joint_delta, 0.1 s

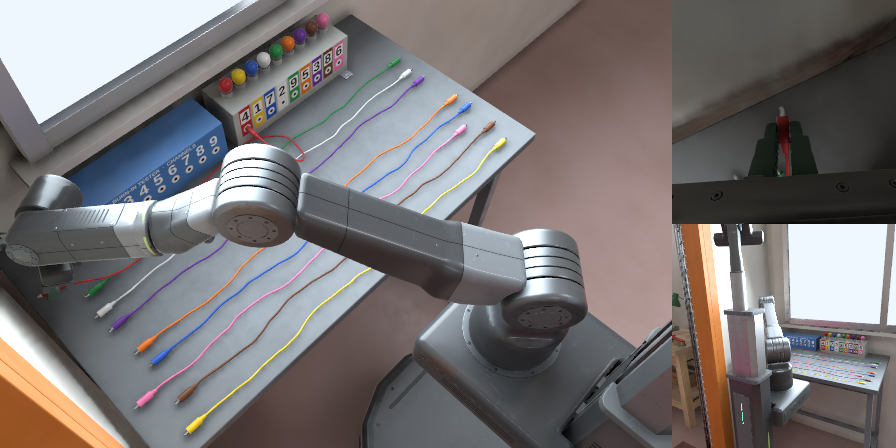R joints -41 72 31 11 59 -33, 678 509 847, 12 32 -94, 94 -34 0, 11. Torso joints 443. Base. Camera -32 518 1847, 38 -38 -84, -71 -71 0

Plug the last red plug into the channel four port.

R508455571473462588489
